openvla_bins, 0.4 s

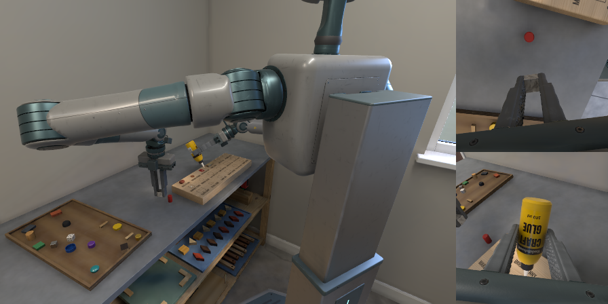R -157 0 1126, -86 51 1, -6 -13 99, 42. L -269 163 929, -2 92 40, 98 9 -15, 21. Base. Camera 614, 2 -92 -40

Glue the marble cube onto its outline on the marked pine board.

128 128 128 128 128 128 76 174 108 183 128 166 144 32 128 128 128
